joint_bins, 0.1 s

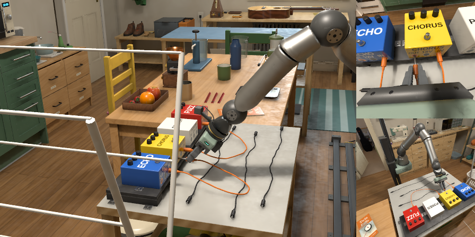R joints 52 43 -23 103 29 -1 -4, 221 -633 63, 0 -65 -76, -100 0 0, 13. Torso joints 486. Base. Camera 1487 -242 712, -88 -30 -36, -31 95 -4

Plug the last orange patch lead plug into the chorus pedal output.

128 129 127 125 128 130 128 0 128 128 128 128
